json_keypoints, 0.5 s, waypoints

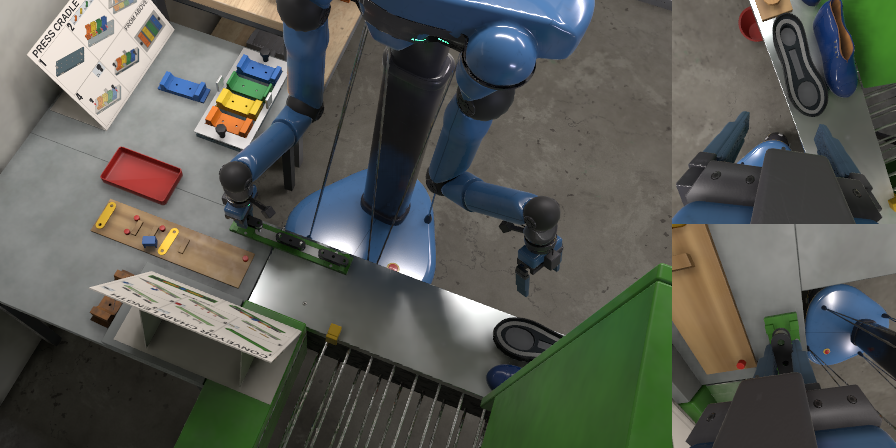R 387 -213 60, 0 0 -100, -98 -17 0, 24. L 195 511 195, 13 35 -93, 93 -36 0, 94. Base. Camera 930 333 1589, -39 -20 -90, -51 86 4
{"right": {"points": [387.1, -213.2, 179.6, 408.5, -209.2, 59.6, 365.2, -216.9, 59.7]}, "left": {"points": [179.3, 469.4, 306.1, 248.1, 490.6, 194.4, 141.8, 531.8, 194.9]}, "base": [0.0, 0.0, 0.000]}

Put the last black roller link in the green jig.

{"right": {"points": [386.2, -213.4, 168.6, 395.7, -211.5, 48.6, 376.0, -214.9, 48.6]}, "base": [0.1, 0.0, 0.001]}
